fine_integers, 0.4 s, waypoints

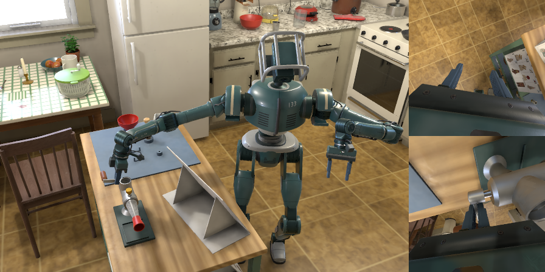R 438 -706 129, 18 -21 -96, 90 44 7, 7. L 437 236 221, 43 -7 -90, -15 -99 0, 62. Base. Camera 1768 -190 1248, -84 -8 -54, -9 100 0
43805,-70623,12911,15336,24276,-1210,700,43734,23577,22076,30218,-2286,6837,6249,0,0,0

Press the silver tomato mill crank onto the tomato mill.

45398,-69865,12321,15350,24236,-1071,0,43826,23524,22062,30228,-2290,6821,6249,1,-2,-2
